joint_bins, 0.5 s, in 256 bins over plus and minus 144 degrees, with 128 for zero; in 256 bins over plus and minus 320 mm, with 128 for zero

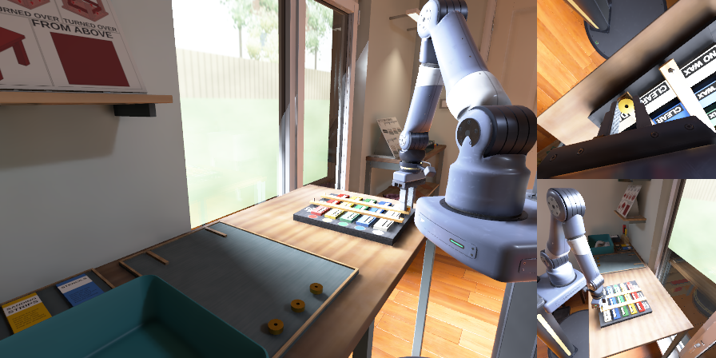R joints 90 44 119 0 17 153, 58 -303 61, 0 0 -100, 90 44 0, 25. Torso joints 578. Base. Camera 589 591 395, -7 -97 -24, -100 7 -1

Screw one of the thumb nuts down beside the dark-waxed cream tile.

128 128 128 128 128 138 93 128 128 128 128
